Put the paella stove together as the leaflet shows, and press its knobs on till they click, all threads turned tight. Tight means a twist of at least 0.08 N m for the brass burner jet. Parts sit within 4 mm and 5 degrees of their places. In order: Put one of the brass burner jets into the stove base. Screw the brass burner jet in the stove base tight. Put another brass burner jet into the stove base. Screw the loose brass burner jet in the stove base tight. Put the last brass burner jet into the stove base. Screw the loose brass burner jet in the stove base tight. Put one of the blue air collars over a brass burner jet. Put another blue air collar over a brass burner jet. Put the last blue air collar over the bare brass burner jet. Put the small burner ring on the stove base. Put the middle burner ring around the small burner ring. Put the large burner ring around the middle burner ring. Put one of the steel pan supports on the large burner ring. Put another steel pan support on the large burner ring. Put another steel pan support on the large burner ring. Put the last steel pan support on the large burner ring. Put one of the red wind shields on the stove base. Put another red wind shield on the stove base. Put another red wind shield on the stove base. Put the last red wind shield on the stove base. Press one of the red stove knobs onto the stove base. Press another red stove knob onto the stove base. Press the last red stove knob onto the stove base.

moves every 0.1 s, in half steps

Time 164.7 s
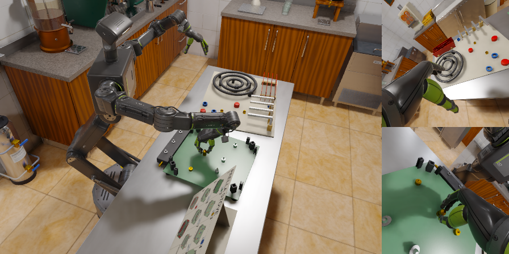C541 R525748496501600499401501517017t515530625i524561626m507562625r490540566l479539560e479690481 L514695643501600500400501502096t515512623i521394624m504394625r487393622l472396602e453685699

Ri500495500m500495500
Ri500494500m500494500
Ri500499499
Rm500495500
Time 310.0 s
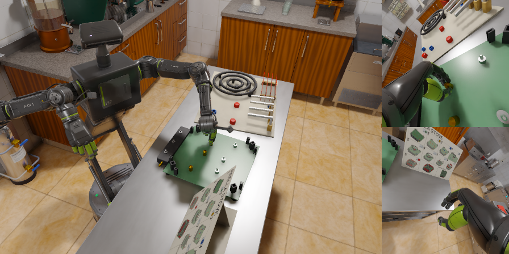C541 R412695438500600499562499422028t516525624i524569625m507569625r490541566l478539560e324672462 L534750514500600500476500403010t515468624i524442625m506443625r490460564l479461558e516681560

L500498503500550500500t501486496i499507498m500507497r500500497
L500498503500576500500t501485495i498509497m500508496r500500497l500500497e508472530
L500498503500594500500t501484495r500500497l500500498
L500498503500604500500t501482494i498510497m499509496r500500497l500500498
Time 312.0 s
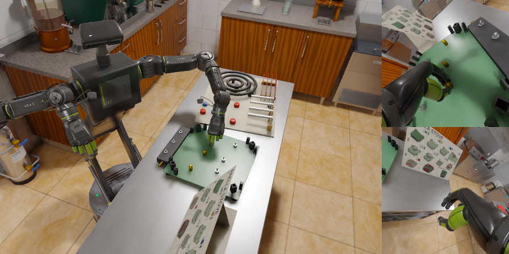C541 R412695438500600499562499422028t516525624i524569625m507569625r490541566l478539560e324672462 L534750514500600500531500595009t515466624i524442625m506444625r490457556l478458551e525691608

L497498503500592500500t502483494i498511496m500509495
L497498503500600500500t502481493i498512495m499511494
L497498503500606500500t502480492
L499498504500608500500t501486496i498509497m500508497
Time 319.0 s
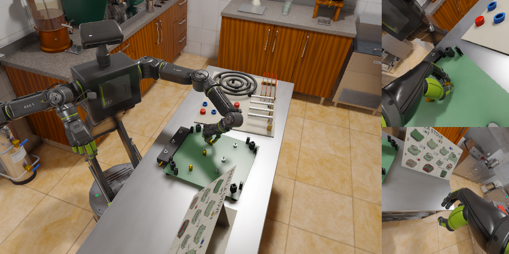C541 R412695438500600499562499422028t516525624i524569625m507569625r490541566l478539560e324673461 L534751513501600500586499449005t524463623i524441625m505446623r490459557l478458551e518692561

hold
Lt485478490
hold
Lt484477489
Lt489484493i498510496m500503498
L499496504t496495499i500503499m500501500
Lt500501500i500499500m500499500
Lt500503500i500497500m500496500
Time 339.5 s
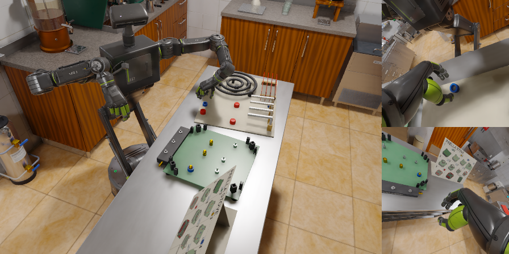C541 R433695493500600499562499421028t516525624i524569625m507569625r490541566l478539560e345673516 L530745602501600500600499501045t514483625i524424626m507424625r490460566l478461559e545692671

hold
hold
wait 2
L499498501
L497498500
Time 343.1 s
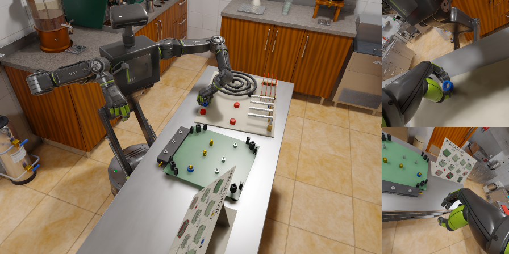C541 R433695493500600499562499421028t516525624i524569625m507569625r490541566l478539560e345673516 L529756602500600500600500501022t514474625i524436626m506436625r490460563l479461556e546695670

hold
Lt502488497r500500497l500500498
L499496501l500500498
L499486501i498508498r500499497
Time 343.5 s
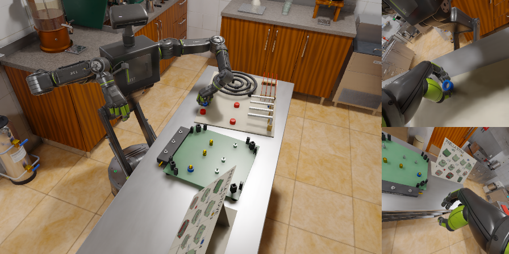C541 R433695493500600499562499421028t516525624i524569625m507569625r490541566l478539560e345673516 L529756602500600500600500501022t514473625i524436626m506436625r490460559l479460553e546695670

L499472499500498500500t502488497m500505498l500499498
L498456493500494500500i498509497
L500446483500488500500t502487497r499499498l500499499
L501434462500478500500l500499499
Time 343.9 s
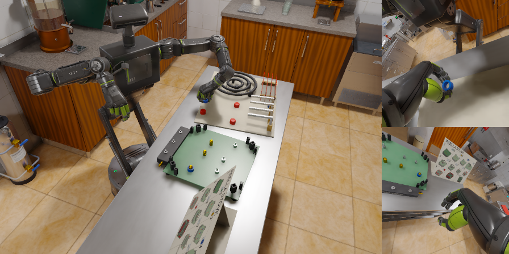C541 R433695493500600499562499421028t516525624i524569625m507569625r490541566l478539560e345673516 L529748600500600500600500506022t514473625i524436626m506437625r490459557l479459551e546693670

L502426438500466500500
L504440409500456500500e507472452
L505462391500450500500
L505480382500444500500
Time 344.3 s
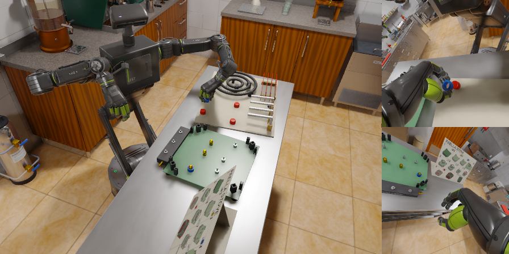C541 R433695493500600499562499421028t516525624i524569625m507569625r490541566l478539560e345673516 L531736581500600500594500535022t514473625i524436626m506437625r490458556l478459551e547688660

L505488380499442499500
L506494381499440499500e499480429
L506498378499438499500
L506500378499438499500
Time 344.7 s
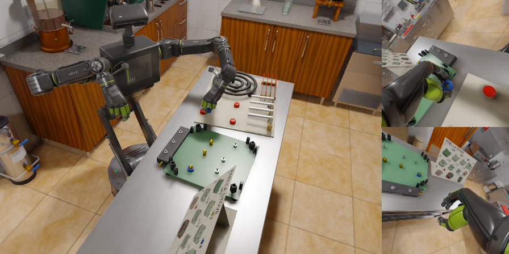C541 R433695493500600499562499421028t516525624i524569625m507569625r490541566l478539560e345673516 L532735555500600501569500572022t514473625i524436626m506437625r490458556l478459551e547684644

L506500381497442497500
L507502380497444497500
L507506380499448499500e468480403
L506514387499454499500e461484405
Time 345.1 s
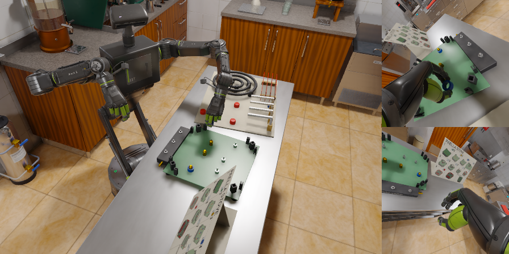C541 R433695493500600499562499421028t516525624i524569625m507569625r490541566l478539560e345673516 L533735529499600501535500594022t514473625i524436626m506437625r490458556l478459551e542681625

L506524401497462497500
L504534435497476497500
L502538472
L503526494499496499500
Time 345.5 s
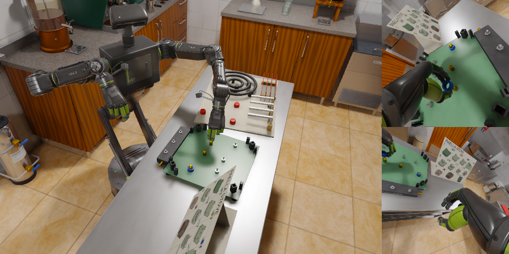C541 R432695492500600499562499421028t516525624i524569625m507569625r490541566l478539560e345673516 L534742513500600500517500599022t514473625i524436626m506437625r490458556l478459551e536682611

hold
L502500504499500499500
hold
hold
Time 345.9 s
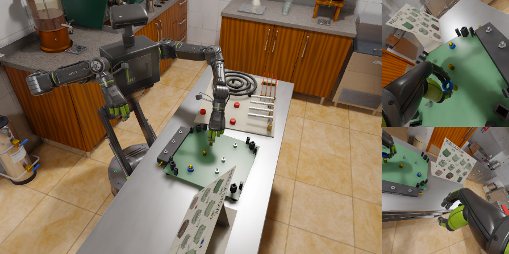C541 R432695493500600499562499421028t516525624i524569625m507569625r490541566l478539560e344673516 L534743513501600499516501599022t514473625i524436626m506437625r490458556l478459551e536683611

hold
hold
hold
L500498506
hold
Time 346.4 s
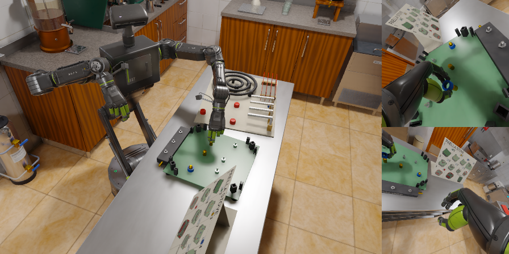C541 R432695493500600499562499421028t516525624i524569625m507569625r490541566l478539560e344673516 L534743513501600499516500599022t514473625i524436626m506437625r490458556l478459551e536683611

L502496504t501486496m500504499r500499500
hold
hold
hold
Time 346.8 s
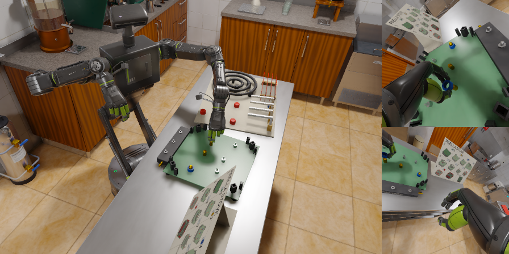C541 R432695493500600499562499421028t516525624i524569625m507569625r490541566l478539560e344673516 L535743513501600499516501599022t514473624i524436626m506436625r490457556l478459551e536683611

hold
L499500504502502504500
L499502504500502506500
L499506501
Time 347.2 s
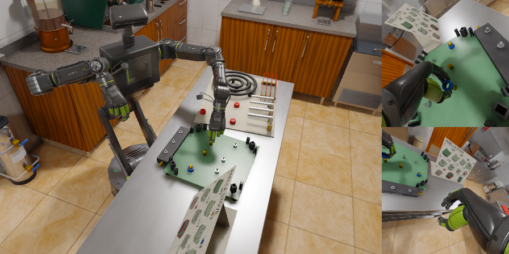C541 R432695493500600499562499421028t516525624i524569625m507569625r490541566l478539560e344673516 L534744513498600500517500599022t514473624i524436626m506436625r490457556l478459551e537684611

L500506503
L500508503
L500508503t503487497i498510497
L500510503
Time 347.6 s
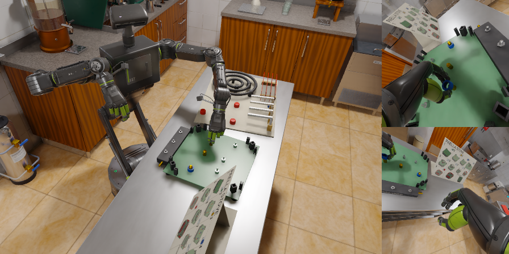C541 R432695493500600499562499421028t516525624i524569625m507569625r490541566l478539560e344673516 L534746513498600500517501599022t514473624i524436626m506436625r490457556l478459551e537685611

L500508503
L500508503
L500508503
L500510503
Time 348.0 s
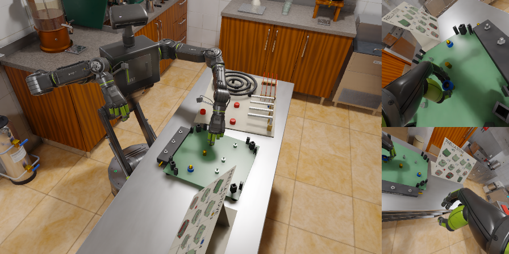C541 R432695493500600499562499421028t516525624i524569625m507569625r490541566l478539560e344673516 L534748513498600500517501599022t515473624i524436626m506436625r490457556l478459551e537687611

L500510503
L502510504
L502510504
L502510504
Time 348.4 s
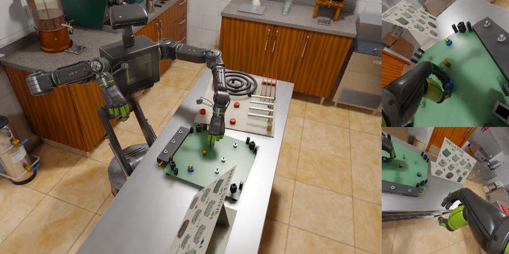C541 R432695493500600499562499421028t516525624i524569625m507569625r490541566l478539560e344673516 L534751513498600500517501599022t515473624i524436626m506437625r490457556l478459551e537688611

L500508503
L500508503
L500510503e497502494
L500510503
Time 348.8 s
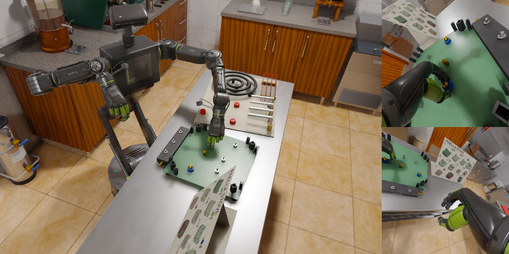C541 R432695493500600499562499421028t516525624i524569625m507569625r490541566l478539560e345673516 L534753513498600499517501599022t515473624i524436626m506437625r490457556l478459551e537689611

L500498503
hold
L500498503
hold
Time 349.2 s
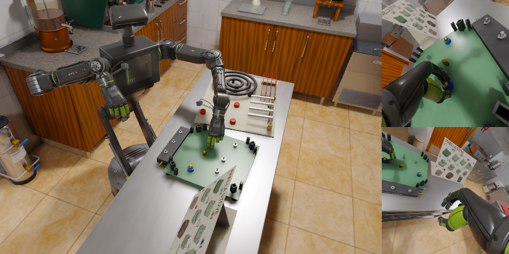C541 R433695492500600499562499421028t516525624i524569625m507569625r490541566l478539560e345673516 L534753513498600500517501599022t515473624i524436626m506437625r490457556l478459551e537689610

hold
Lt501487497
Lt500489498i499508498m500503499
Lt500496499i500503499m500501499
L502496504t500501500i500499500m500499500
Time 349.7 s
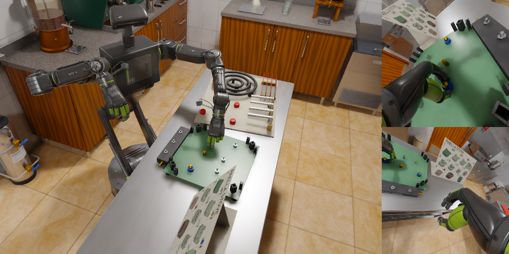C541 R432695493500600499562499421028t516525624i524569625m507569625r490541566l478539560e345673516 L534753513498600500517501599022t514474625i524436626m506436625r490457556l478459551e537689611

Lt501503500i500497500m500497500
Lt501505500i499495500m500495500
Lt501511500i500487499m500487500r500501504l501502502
Lt500507500i500489499m500490500l500502505
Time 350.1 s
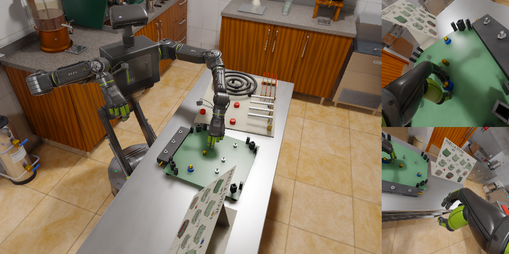C541 R432695493500600499562499421028t516525624i524569625m507569625r490541566l478539560e345673516 L535753514498600500517501599035t515480625i524429626m506430625r490458557l479459551e537689611

Li500494500r500503504l500501504
Lr500501505l500500503
L499498501t500499500i500501500r500501505
Lr500499503l500500502
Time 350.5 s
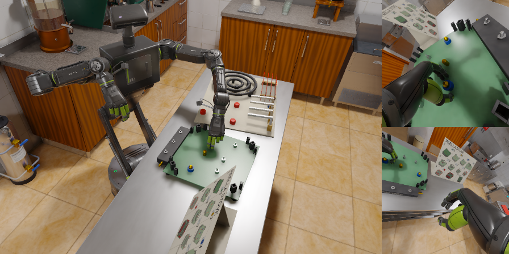C541 R432695493500600499562499421028t516525624i524569625m507569625r490541566l478539560e345673516 L534753513498600500517501599045t515483625i524423626m506424625r490460563l478460556e537689611

Lr500500502
Ll500500502
Lr500500501
Lr500500501l501500502
L500486503
L500462503
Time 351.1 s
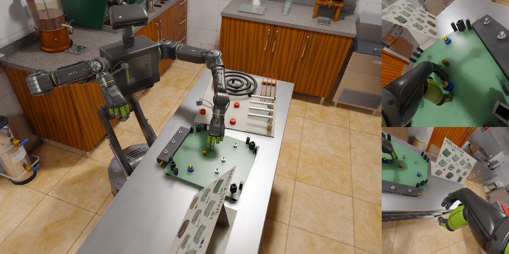C541 R432695493500600499562499421028t516525624i524569625m507569625r490541566l478539560e344673516 L534752513498600500517501599044t515483625i524424625m506423625r490460566l479461559e537688611

L502432504500496500500
L506406508500492500500
L509386511500488500500
L510378513500482500500e490434513
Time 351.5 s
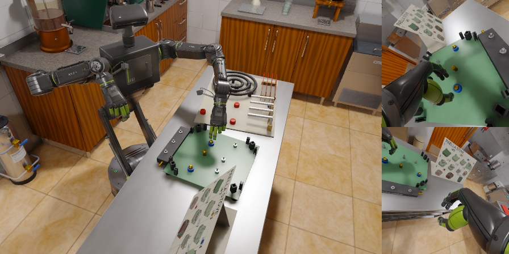C541 R432695493500600499562499421028t516525624i524569625m507569625r490541566l478539560e344673516 L536734514498600499511501599044t515483625i524424625m506423625r490460566l479461559e537679613

L512376514500480500500e486432512
L512378514500480500500e482436510
L517380519500478500500e482442510
L529382531500476500500e485446516
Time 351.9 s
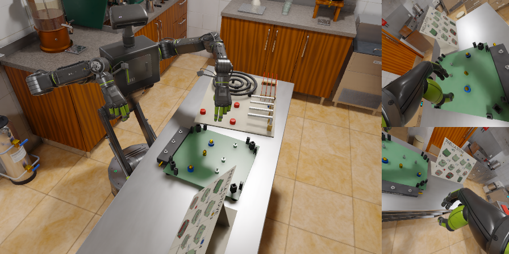C541 R432695493500600499562499421028t516525624i524569625m507569625r490541566l478539560e345673516 L538708517498600499496501600044t515483625i524424625m506423625r490460566l479461559e533665617

L543394544500474500500e491454527
L558410558500474500500e496462535
L571428571501474499500e502472544
L582450579501474499500e508484549
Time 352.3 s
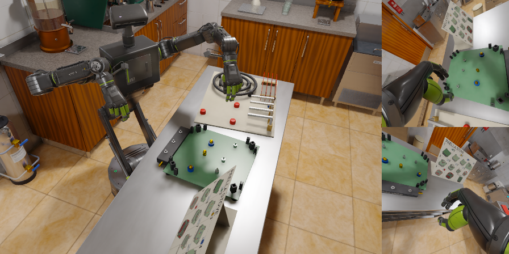C541 R432695493500600499562499421028t516525624i524569625m507569625r490541566l478539560e345673516 L550688528499600499476501597044t515483625i524424625m506423625r490460566l479461559e533656625

L587472583500472500500e514492555
L589486586500470500500
L588494587503470500500
L588498587503472500500
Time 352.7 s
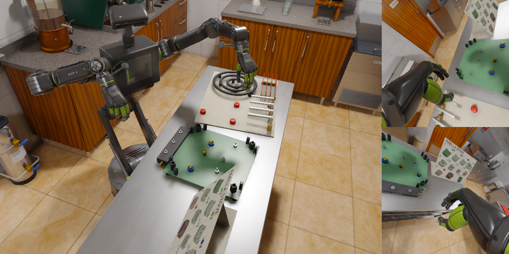C541 R433695493500600499562499421028t516525624i524569625m507569625r490541566l478539560e345673516 L569684546499600499456500590044t515483625i524424625m506423625r490460566l479461559e536656638

L588498587500472500500e511506546
L588496587499470499500e508504544
L588496587501470499500e506506534
L587498586501470499500e508508524
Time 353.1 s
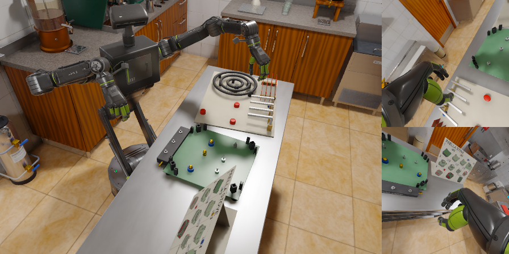C541 R433695493500600499562499421028t516525624i524569625m507569625r490541566l478539560e345673516 L589684565499600499437500578044t515483625i524424625m506423625r490460566l479461559e538658647

L588500584501470499500e505510518
L588506584501472499500e506512511
L587518583501472499500e509516508
L581534580501472499500e512522511
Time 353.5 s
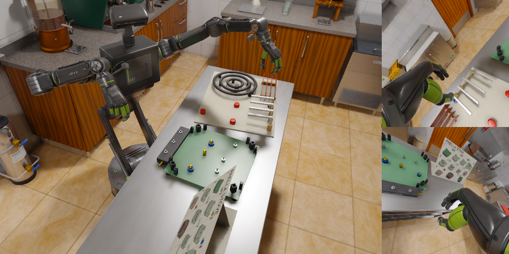C541 R433695493500600499562499421028t516525624i524569625m507569625r490541566l478539560e345673516 L608686583499600500422500562044t515483625i524424625m506423625r490460566l479461559e540660651

L574552573500474500500
L564576564500474500500
L549594550501474499500
L533606535501476499500
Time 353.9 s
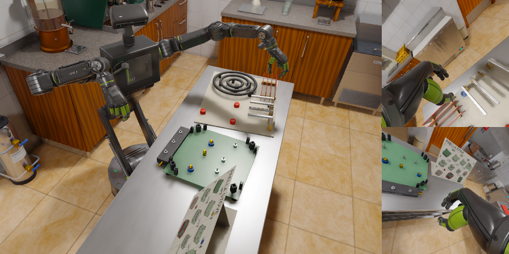C541 R433695493500600499562499421028t516525624i524569625m507569625r490541566l478539560e345673516 L622702596499600500411499546044t515483625i524424625m506423625r490460566l479461559e543668655

L520616522500478497500
L513618515499480499500e515556519
L509616511500480500500e511552508
L509612511500482500500e508542500
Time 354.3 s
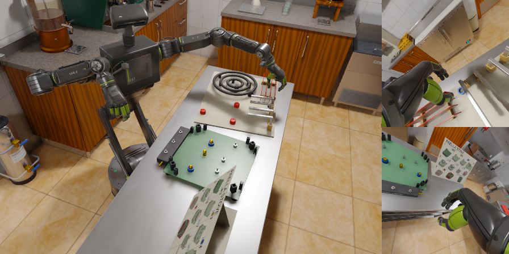C541 R433695493500600499562499421028t516525624i524569625m507569625r490541566l478539560e345673516 L626728600500600500405500531044t515483625i524424625m506423625r490460566l479461559e546679659

L506594508500488500500
L502570507500492500500
L499542504e504526498
L497518503
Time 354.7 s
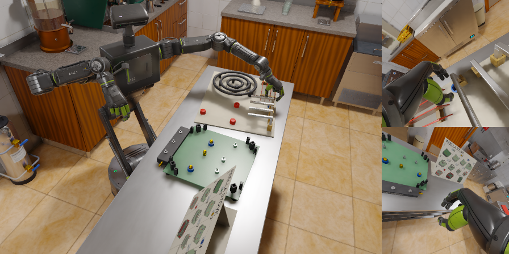C541 R433695493500600499562499421028t516525624i524569625m507569625r490541566l478539560e345673516 L627744601499600500403499525044t515483625i524424625m506423625r490460566l479461559e547685658

hold
hold
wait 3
L497496500
L497494497
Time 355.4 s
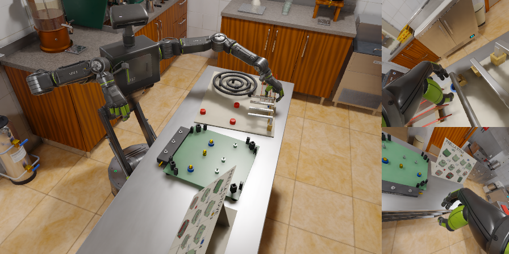C541 R433695493500600499562499421028t516525624i524569625m507569625r490541566l478539560e345673516 L627745602500600500403500525044t515483625i524424625m506423625r490460566l479461559e547686658

hold
L497496500
hold
hold
L496512502500500497500
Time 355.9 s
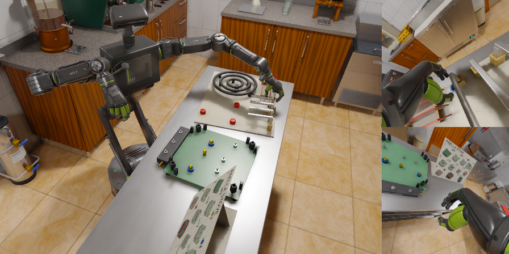C541 R433695493500600499562499421028t516525624i524569625m507569625r490541566l478539560e345673516 L627745601500600500403500525044t515483625i524424625m506423625r490460566l479461559e547686658

L496528502
L496540502
L497542500
L497534500
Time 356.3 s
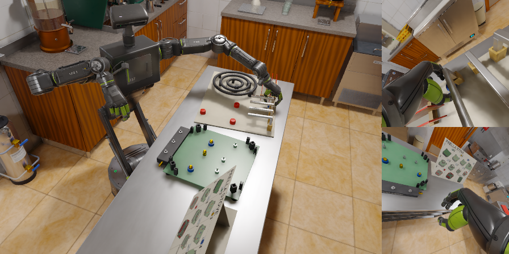C541 R433695493500600499562499421028t516525624i524569625m507569625r490541566l478539560e345673516 L627752601501600500403501525044t515483625i524424625m506423625r490460566l479461559e547689658

L496532502500500500500
hold
Ll501500501
L499530504
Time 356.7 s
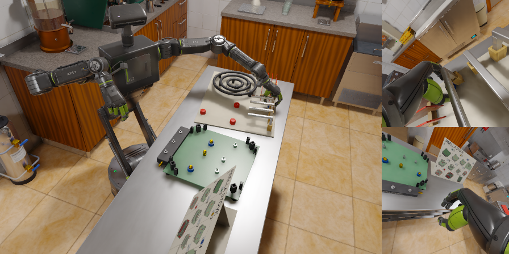C541 R432695493501600499562499421028t516525624i524569625m507569625r490541566l478539560e345673516 L627752601504600501403504525044t515483625i524424625m506423625r490460566l478461560e547689657

hold
Ll501500500
L496528504t500494500i500505500m500505500
L497524503
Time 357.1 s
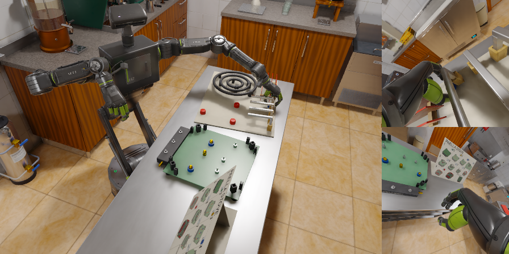C541 R432695493501600499562499421028t516525624i524569625m507569625r490541566l478539560e345673516 L627752601505600502403504525042t515481625i524425625m506424625r490460566l478461560e547689657

L497522503i500505500m500505500
Lt500495500i500505500m500505500
Lt500495500i500505500m500505500
Lt500495500i500505500m500505500
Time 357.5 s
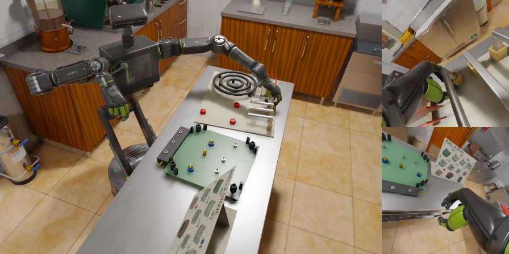C541 R432695493501600499562499421028t516525624i524569625m507569625r490541566l478539560e345673516 L627752601504600502403504525028t515475625i524432625m506432625r490460566l478461560e547689657

Lt500495500i500505500m500505500
Lt500495500i500505500m500505500
Lt500495500i500505500m500505500
Lt500495500i500505500m500505500
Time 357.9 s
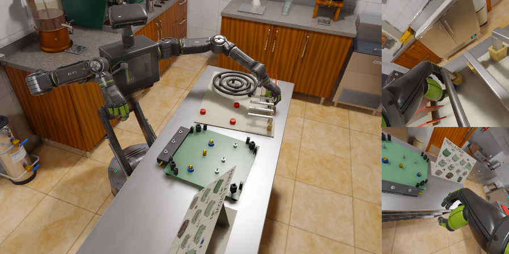C541 R432695493501600499562499421028t516525624i524569625m507569625r490541566l478539560e345673516 L627752601504600501403504525016t515469625i524438625m506438625r490460566l478461560e547689657

Lt500495500i500505500m500505500
Lt500494500i500505500m500505500
Lt500494500i500505500m500505500
Lt500494500i500506500m500505500
